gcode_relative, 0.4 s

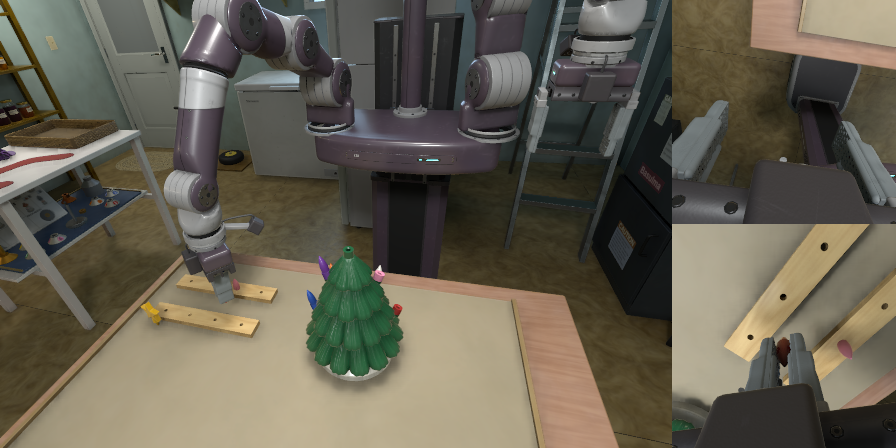R 500 -278 935, 2 -2 -100, -62 -79 0, 13. L 270 291 1175, 0 -1 -100, 0 -100 1, 94. Base. Camera 880 110 1404, -78 -29 -56, -30 95 -7

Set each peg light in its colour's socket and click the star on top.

T1 G91 G1 X-58.0 Y69.5 Z24.7 A-3.4 B-2.8 C-2.6 S0.4
T2 G91 G1 X-0.1 Y0.7 Z-0.1
